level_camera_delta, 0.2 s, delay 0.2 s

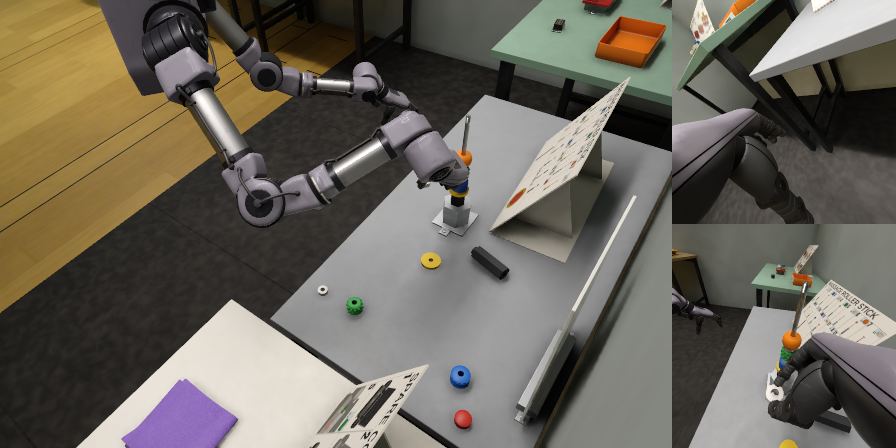R 147 770 835, -27 91 32, 83 5 56, 11, tips 15 24 125, 21 56 126, 5 44 67, -12 41 60, -27 39 54. L 127 1037 1416, 0 100 0, -98 0 -21, 96, tips 15 12 123, 26 -105 124, 5 -106 125, -16 -106 122, -40 -102 103. Base. Camera 1705, -6 73 68, 100 8 0

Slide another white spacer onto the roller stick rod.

R575415517500515500489t502511498i499490496m500501499r500501499l500501499 L500500500500500500500 B500500500
